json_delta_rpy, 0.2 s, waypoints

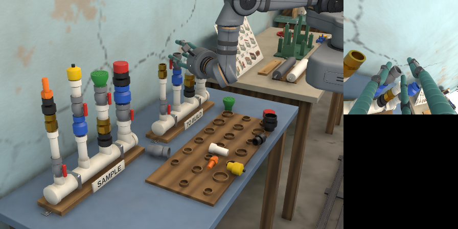R 667 -15 1078, 87 -50 -1, 1 -1 100, 55. Base. Camera -55 1245 1504, 46 -78 -43, -86 -51 0

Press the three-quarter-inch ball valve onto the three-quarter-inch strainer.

{"arm": {"position": {"x": 0.0, "y": -0.1, "z": 0.2}, "rotation": {"roll": 0.0, "pitch": -0.1, "yaw": 0.0}}, "base": {"forward": 0.0, "left": 0.1, "turn_left": 0.0}}
